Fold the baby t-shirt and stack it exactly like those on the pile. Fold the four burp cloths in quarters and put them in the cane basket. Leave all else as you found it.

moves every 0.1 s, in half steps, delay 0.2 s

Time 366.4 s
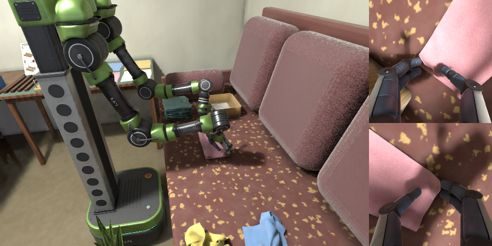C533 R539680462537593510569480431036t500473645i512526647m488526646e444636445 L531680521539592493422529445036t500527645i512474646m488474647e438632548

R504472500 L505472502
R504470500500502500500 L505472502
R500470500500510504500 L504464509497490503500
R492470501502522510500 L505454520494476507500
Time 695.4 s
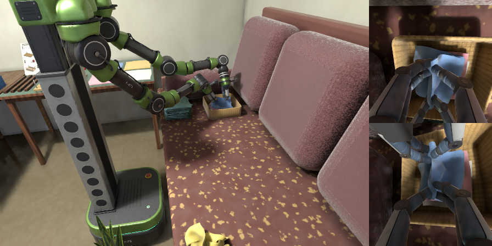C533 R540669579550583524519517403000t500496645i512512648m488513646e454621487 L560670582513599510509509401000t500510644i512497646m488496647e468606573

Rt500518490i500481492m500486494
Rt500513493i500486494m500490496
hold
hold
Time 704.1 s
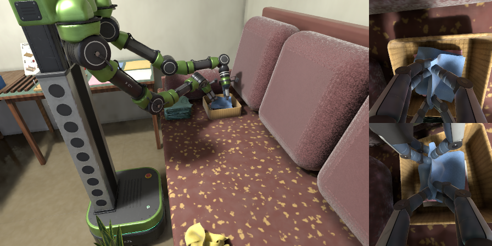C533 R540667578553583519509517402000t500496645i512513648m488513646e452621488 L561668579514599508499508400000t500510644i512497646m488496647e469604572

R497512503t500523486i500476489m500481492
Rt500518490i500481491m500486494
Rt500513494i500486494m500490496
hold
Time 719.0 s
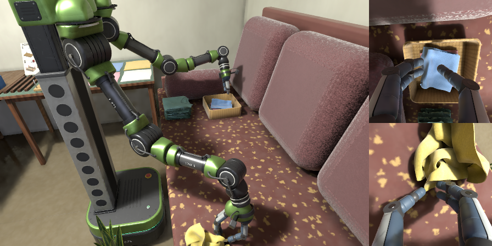C533 R525682354464592481414476545020t500482645i512519646m488519646e456626418 L561655581516598506501506400026t500522645i512479646m488479646e468605573

R497502499464484517500
R497504499464484517500
R497504499462484517500
R497504499462482517500t500496501
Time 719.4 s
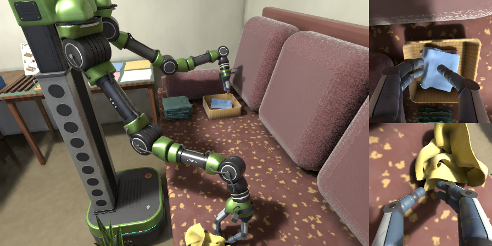C533 R525682353459583462413477543022t500480646i512519646m488519646e456627422 L561655581516598506501506400026t500522645i512479646m488479646e468605573

R497504499464484517500
R497504499474488512500
R498502501
Rt500498500
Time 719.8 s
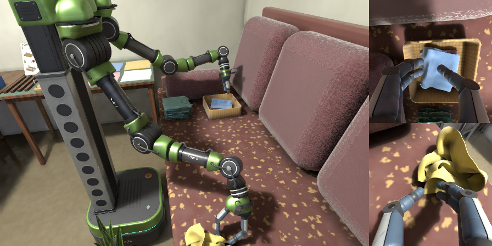C533 R525682353457570444411477539023t500479646i512519646m488519646e455629426 L561655581516598506501506400026t500522645i512479646m488479646e468605573

hold
R497500499499500503500
hold
Rt500499500
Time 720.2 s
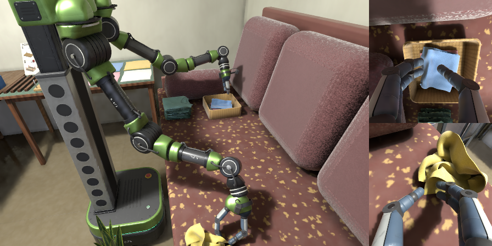C533 R525683353457568441411477539023t500479646i512519646m488519646e455629427 L561655581516598506501506400026t500522645i512479646m488479646e468605573

R497500499500500500500
R502494504t500497500i500502500m500502500
R515480518
R525458530
R523434531t500501500
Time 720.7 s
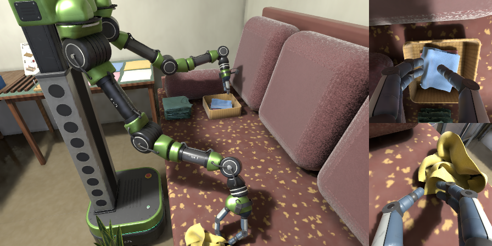C533 R525683353456568441411476539024t500478645i512519647m488519646e455629427 L561655581516598506501506400026t500522645i512479646m488479646e468605573

R511420528
R499412522
R495418518
R496442511
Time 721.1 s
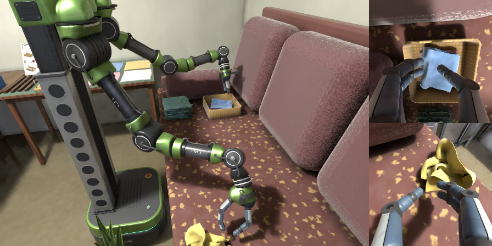C533 R529674357456568441411477539027t500477646i512521647m488521646e456629428 L561655581516598506501506400026t500522645i512479646m488479646e468605573

hold
hold
R498494501
hold
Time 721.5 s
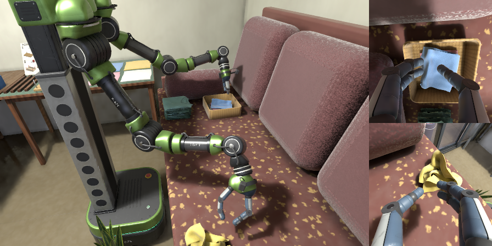C533 R528664359456568441411476539026t500478645i512521647m488521646e456629429 L561655581516598506501506400026t500522645i512479646m488479646e468605573

hold
hold
R497498499499498503500
R495496498498496505500
R493494494497494508500
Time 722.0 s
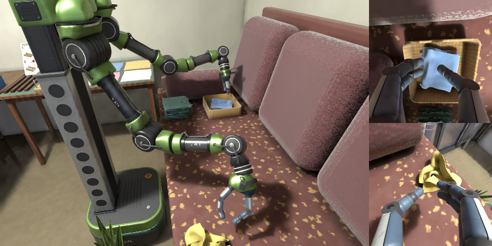C533 R528664359456568441411476539026t500478645i512521647m488521646e456629429 L561655581516598506501506400026t500522645i512479646m488479646e468605573

R491492491496492511500
R487488486496490515500
R486486484494486520500
R485484481493484523500
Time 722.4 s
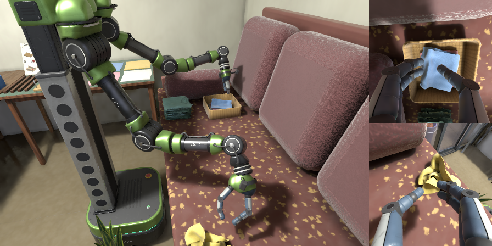C533 R528663358455565439411473537026t500478645i512521647m488521646e456629429 L561655581516598506501506400026t500522645i512479646m488479646e468605573

R486482478493480527500
R485480476492478530500
R484478474490476535500
R485476472489472538500
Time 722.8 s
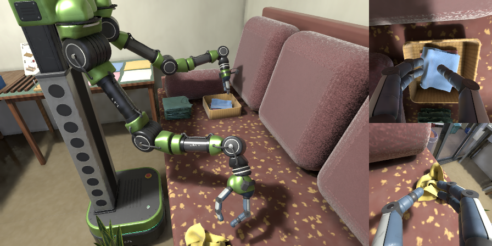C533 R525660355453556432412462529026t500478645i512521647m488521646e455629429 L561655581516598506501506400026t500522645i512479646m488479646e468605573

R486474469489470543500
R488472468489468544500
R490470467489466549500
R494470468489464553500
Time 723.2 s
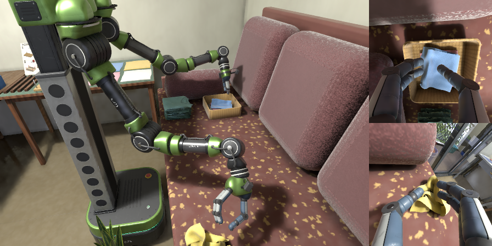C533 R523656350454542422419445519026t500478645i512521647m488521646e454630428 L561655581516598506501506400026t500522645i512479646m488479646e468605573

R499470468490462555500
R503472468490460560500
R506474469490456561500
R510476469492454565500
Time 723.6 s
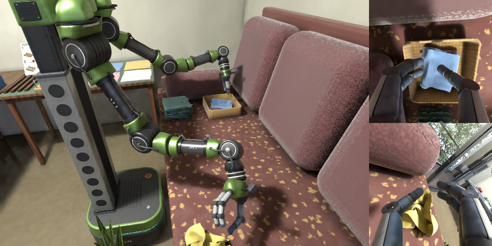C533 R523652345460526412433426509026t500478645i512521647m488521646e453630428 L561655581516598506501506400026t500522645i512479646m488479646e468605573

R514480472493454567500
R517484475493452571500
R519492478494450573500
R523498483496450574500
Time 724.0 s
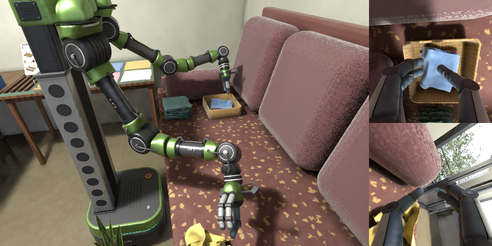C533 R525647339479509403467406499026t500478645i512521647m488521646e451631428 L561655581516598506501506400026t500522645i512479646m488479646e468605573

R525504487499448575500
R526512490501448579500
R526520495501446581500
R526528499504444582500
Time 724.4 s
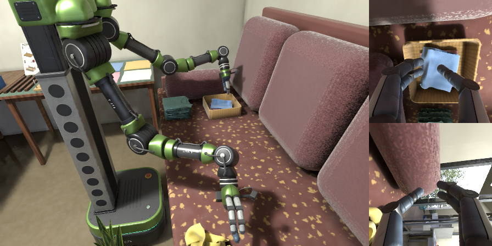C533 R530647336505504400509400497026t500478645i512521647m488521646e449632427 L561655581516598506501506400026t500522645i512479646m488479646e468605573

R527536505506444581500
R527542512508442582500
R530546517510440581500
R530550524512438580500
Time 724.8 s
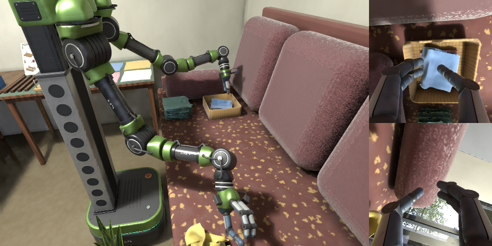C533 R534651335529512405547412503026t500478645i512521647m488521646e449632427 L561655581516598506501506400026t500522645i512479646m488479646e468605573

R529550531513436577500
R529552535515434577500
R527550540517434576500
R524548544516432574500
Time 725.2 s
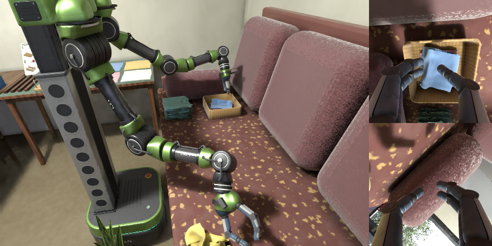C533 R540660339549536420577440520026t500478645i512521647m488521646e449632426 L561655581516598506501506400026t500522645i512479646m488479646e468605573

R520544548518430573500
R516538550517430571500
R507534550516430570500
R500528548515430568500
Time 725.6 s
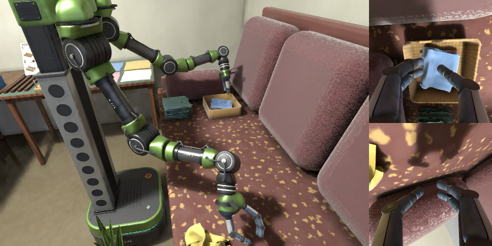C533 R545670347553567448582475551026t500478645i512521647m488521646e453629424 L561655581516598506501506400026t500522645i512479646m488479646e468605573

R492524545514430566500
R486516542514432564500
R481512535513432562500
R476506530513434562500
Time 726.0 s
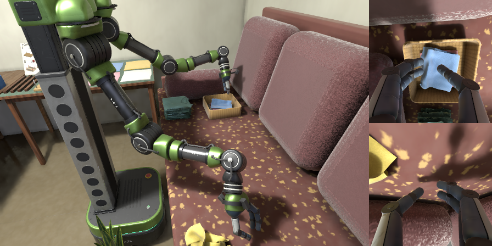C533 R545675355538589473562497579026t500478645i512521647m488521646e458626423 L561655581516598506501506400026t500522645i512479646m488479646e468605573

R471500524512436560500
R469494518510438557500
R468490512510440555500
R468486508509442553500
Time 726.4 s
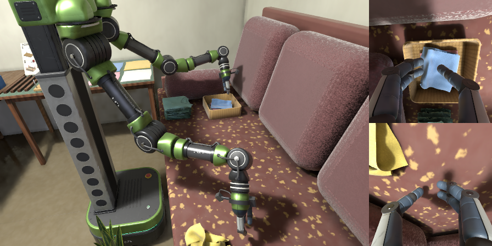C533 R541677360512599489528507596026t500478645i512521647m488521646e462624421 L561655581516598506501506400026t500522645i512479646m488479646e468605573

R469482503508444551500
R471478498508446547500
R472478495507448545500
R474476492506452541500
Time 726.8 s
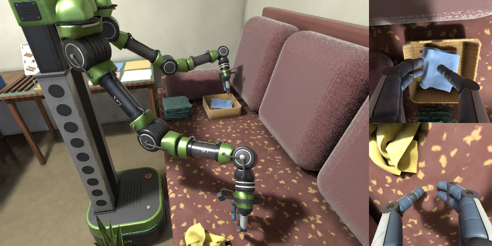C533 R536676362488599494498506600026t500478645i512521647m488521646e464622420 L561655581516598506501506400026t500522645i512479646m488479646e468605573

R478474490507454539500
R480474489506458537500
R482476489504460533500
R485476487503464531500
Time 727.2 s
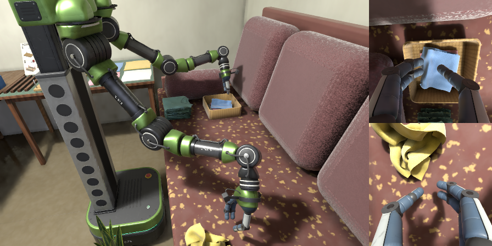C533 R531672360464593491467497594026t500478645i512521647m488521646e467619419 L561655581516598506501506400026t500522645i512479646m488479646e468605573

R487478486503468527500
R490478487503472525500
R491482489503476521500
R493482490501478517500
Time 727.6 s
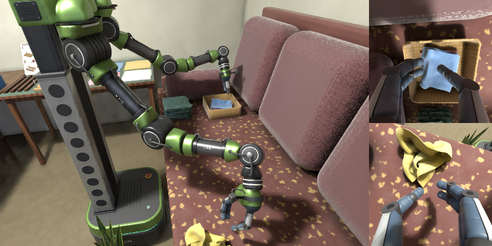C533 R529668358451586484450487586026t500478645i512521647m488521646e469617419 L561655581516598506501506400026t500522645i512479646m488479646e468605573

R494484492502482514500
R495486494500486511500
R496490495501490508500
hold
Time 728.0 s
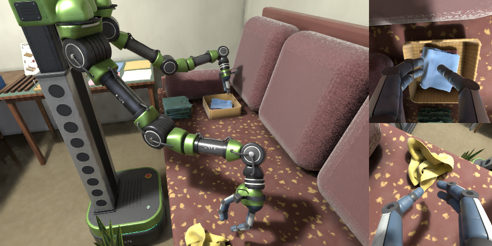C533 R528666356445581479443482580026t500478645i512521647m488521646e469617418 L561655581516598506501506400026t500522645i512479646m488479646e468605573

R497496499501496502500
hold
hold
hold
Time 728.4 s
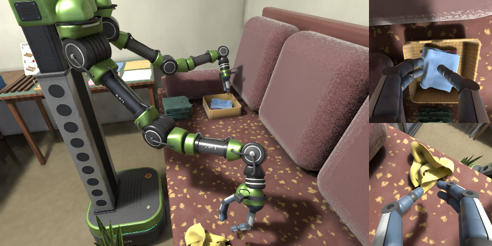C533 R527665355444579477440479577026t500478645i512521647m488521646e470617418 L561655581516598506501506400026t500522645i512479646m488479646e468605573

R497520497
R494542492
R492562488499500503500
R494568487
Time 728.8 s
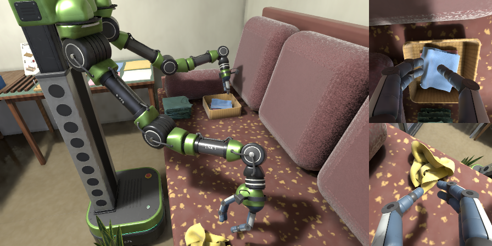C533 R527667355443579477439479577026t500478645i512521647m488521646e470616418 L561655581516598506501506400026t500522645i512479646m488479646e468605573

R493570490
R493564494
R490546498499500498500
R489524500
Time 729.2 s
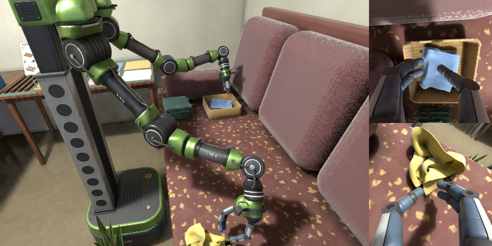C533 R527678353442578477440478577026t500478645i512521647m488521646e471615417 L561655581516598506501506400026t500522645i512479646m488479646e468605573

R487510501
R487502501
hold
hold
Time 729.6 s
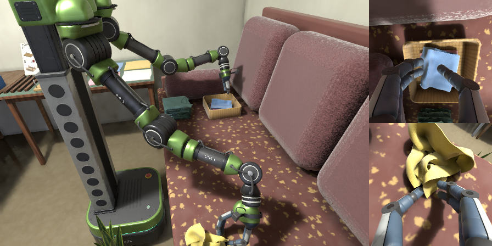C533 R525682353443579477440479577026t500478645i512521647m488521646e470615416 L561655581516598506501506400026t500522645i512479646m488479646e468605573

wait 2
Rt500505500i500495500m500495500
hold
Rt500505500i500495500m500495500
R498498501t500505500i500495500m500495500
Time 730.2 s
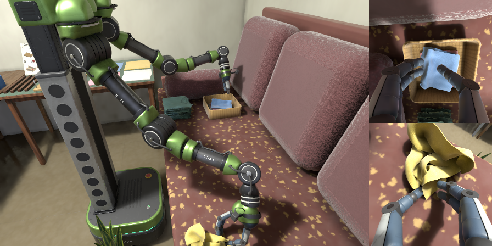C533 R525682353443579477440479577024t500479646i512520647m488520646e470616417 L561655581516598506501506400026t500522645i512479646m488479646e468605573

Rt500505500i500495500m500495500
Rt500505500i500495500m500495500
Rt500505500i500495500m500495500
Rt500505500i500495500m500495500
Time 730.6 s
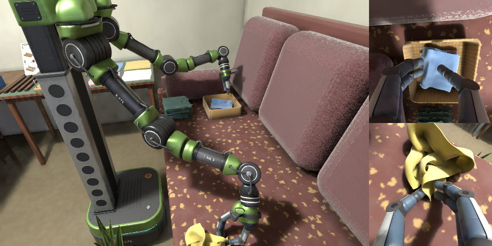C533 R525683353443579477440479577010t500486646i512513647m488513647e470616416 L561655581516598506501506400026t500522645i512479646m488479646e468605573

Rt500505500i500495500m500495500
Rt500505500i500495500m500495500
Rt500505500i500494500m500494500
Rt500506500i500494500m500494500
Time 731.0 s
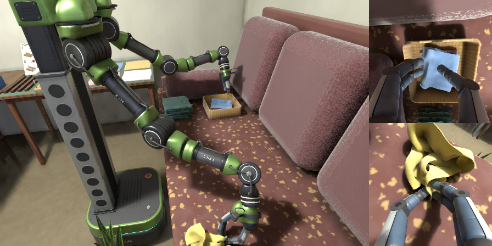C533 R525682353443579477440479577000t500492646i512507647m488508647e470616416 L561655581516598506501506400026t500522645i512479646m488479646e468605573

Ri500493499m500493499
Rt500512494i500489495m500490495
Rt500523487i500481490m500481490
Rt500529481i500475486m500476486
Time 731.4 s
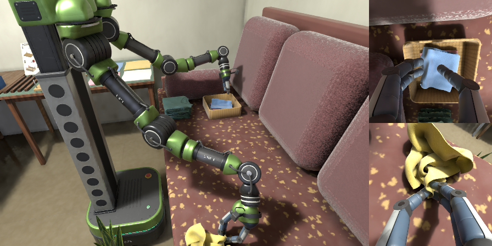C533 R525682353443579477440479577000t500495646i512505648m488504647e470616416 L561655581516598506501506400026t500522645i512479646m488479646e468605573

Rm500477488
hold
R497500499t500527483
R499500498
R498500496
R500502496
R500502496
R500502496
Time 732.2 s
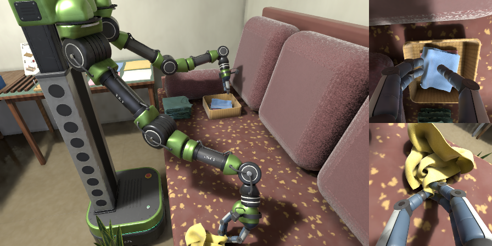C533 R525682352443579477440479577000t500496646i512505648m488503647e470615416 L561655581516598506501506400026t500522645i512479646m488479646e468605573

hold
hold
hold
R497502499
hold
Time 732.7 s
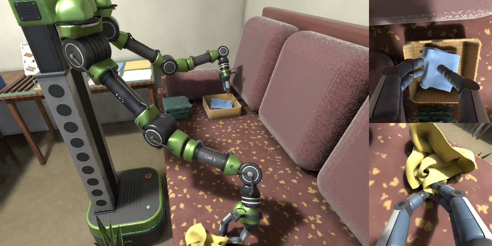C533 R525682352443579477440479577000t500496646i512505648m488503647e471614416 L561655581516598506501506400026t500522645i512479646m488479646e468605573

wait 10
R498474505507504497500 Lt500504500i500496500m500496500
R499446513513508494500
R499420518518510492500t500525485i500478489m500480490 Li500497500
R500410524520510491500t500521488i500481491m500483492 L496496500
R502410528525512487500t500524486i500479489m500481490 L493490499498500496500
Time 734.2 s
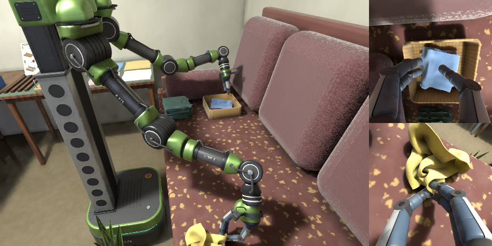C533 R526678353444581482441477577000t500496646i512505648m488503647e470615416 L561655581516598506501506400032t500525645i512475647m488476646e468605573

R506414532527512483500t500526484i500477488m500480489 L491482495497502493500
R508418536532512479500t500527483i500476487m500479488 L488478492498502490500
R508418538532510479500 L487476491498502490500
R508418538533510476500 L485476491495504489500
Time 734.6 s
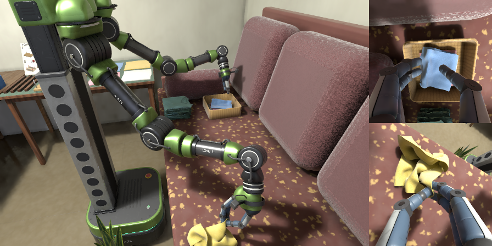C533 R527663358451587499444470577000t500496646i512505648m488503647e468616414 L561653580519598505501505400034t500526645i512475647m488475646e466608573

R508418538533512476500 L485474491495504489500
R509420540534512478500 L485474491495504489500
R511420539534512478500 L485474491495502489500
R510420537532512479500 L487476491495502489500
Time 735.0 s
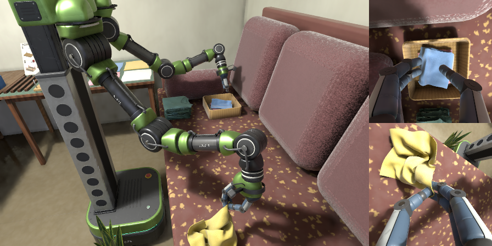C533 R529650365464592517444464574000t500496646i512505648m488503647e467615411 L559649578525597503499503400034t500526645i512475647m488475646e463612573

R510420542531510477500 L487474491495504489500
R512414551521510473500 L479476479495510485500
R514406566509508467500 L471476465495516478500
R518400578500506465500 L463478453495520474500
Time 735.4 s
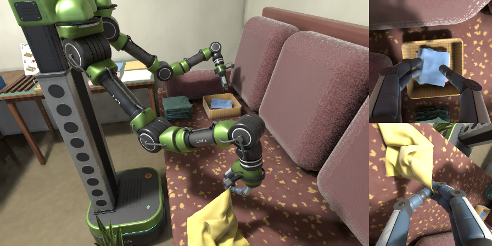C533 R531637372477591534443459571000t500496646i512505648m488503647e467614409 L557645576532595499497500400034t500526645i512475647m488475646e459615572

R518396584494506463500 L461478447495522469500
R519396586494506463500 L461476447495524469500
R519398586494506463500 L463478447495524469500
R519398586494506463500 L463478447495524469500
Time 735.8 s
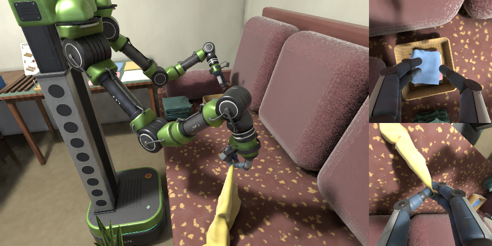C533 R535623383495594533439471574000t500496645i512505648m488503647e467616412 L552642569544590494487499401034t500526645i512475647m488475646e453621570

R519402586497506464500 L462478445495524469500
R521412589503508468500 L457480445492526473500
R520422592514508472500 L455484444490528474500
R521430596520508476500t500522488i500480490m500483491 L454488442488530474500
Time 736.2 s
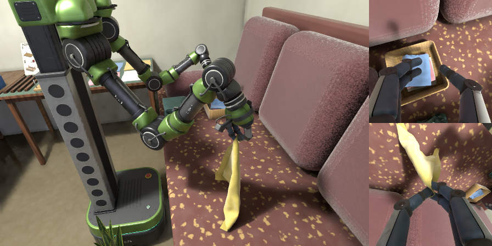C533 R539606398518594530438487577000t500496645i512505648m488503647e469617418 L546638559558580483472500404034t500526645i512475647m488475646e442629566

R522434598522506477500t500516492i500485493m500487494 L454490442487530475500
R522436598522506477500t500514494i500487494m500489495 L454490442487530477500
R522436598522508477500 L452490443487532477500
R522436598524508476500 L452490443487532477500
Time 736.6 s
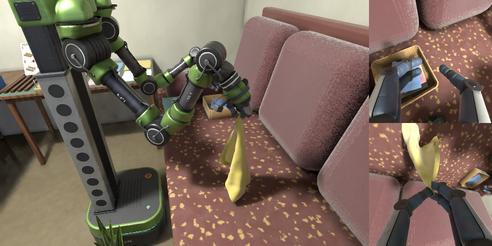C533 R543596412530588537439488578000t500496646i512505648m488503647e471617421 L540636550564571470458499409034t500526645i512475647m488475646e436632565

R521440596525508478500 L453490444487530477500
R519456586527512483500 L458492451488526479500
R515474577533518491500 L465494461487520482500
R513488567538522496500 L470500468487516486500
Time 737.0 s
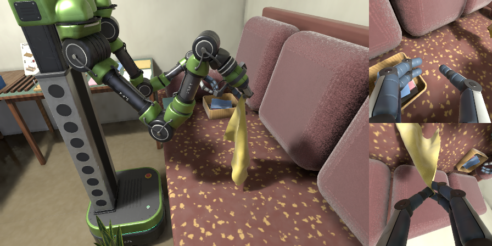C533 R548586427543578546441485579000t500496646i512505648m488503647e474616426 L532634541566560455444500417034t500526645i512475647m488475646e429635563

R512494565541524499500 L472500471487514486500
R511496563541524499500 L472500471487514486500
R512494565542524501500 L472500471487514486500
R511496563542524501500t500514493 L472500473488514488500
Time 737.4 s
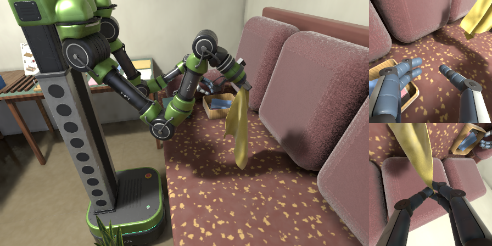C533 R551583440552564557452468581000t500496646i512505648m488503647e473618432 L527634534566550444435500424034t500526645i512475647m488475646e423638561

R512496565542524501500 L472500473488514488500
R511496563541524499500 L472500473488514488500
R510496566541524499500 L472502471487514486500
R510496566540524502500 L472502471487514486500
